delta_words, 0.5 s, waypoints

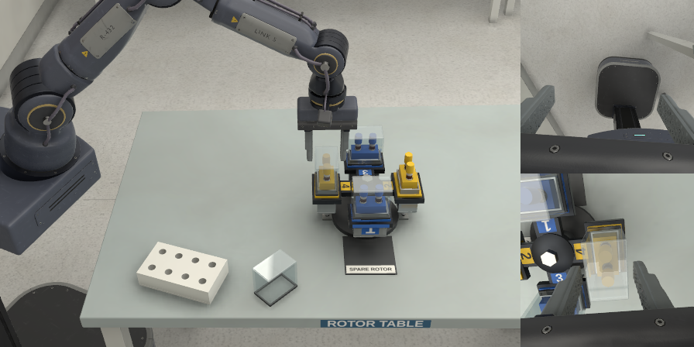R 87 844 1076, 0 100 0, -100 0 4, 54. L -625 652 1615, 0 100 0, 89 0 -46, 110. Base. Camera 1015, -3 64 77, 100 5 0

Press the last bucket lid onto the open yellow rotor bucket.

R left 29 up 22 near 52 tipnear 5 ccw 12 open 34 L right 0 tipaway 0 B500500500
